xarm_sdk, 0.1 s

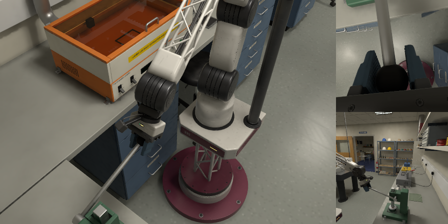R 645 90 1149, 43 0 -91, 0 -100 0, 36. Camera 1088 545 1984, -53 -42 -73, -62 78 0
arm.set_servo_cartesian([645.4, 90.0, 1149.0, -179.8, -25.2, -0.1])
arm.set_gripper_position(325)

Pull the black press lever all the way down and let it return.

arm.set_servo_cartesian([669.4, 90.0, 1199.9, -179.8, -25.8, -0.1])
arm.set_gripper_position(0)
